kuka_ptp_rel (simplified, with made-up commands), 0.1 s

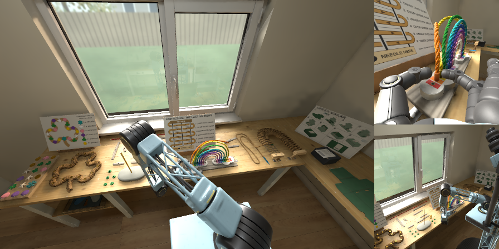R joints -42 69 -1 119 -80 88 -82, 550 65 63, 52 -85 0, -85 -52 0, 19, tips 0 -22 158, 30 118 162, 0 21 159, -30 117 163. Torso joints 505. Base. Camera 24 188 906, 75 -14 -65, -19 -98 0

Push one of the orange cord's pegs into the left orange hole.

PTP_REL {A1 -0.27, A2 -0.13, A3 0.23, A4 0.04, A5 0.38, A6 0.19, A7 -0.07}
GRIP(30.0)
SET_index({index_x 0.0, index_y 1.7, index_z -0.6})
SET_middle({middle_x 0.0, middle_y -2.9, middle_z 0.2})
SET_ring({ring_x 0.0, ring_y 1.1, ring_z -1.0})
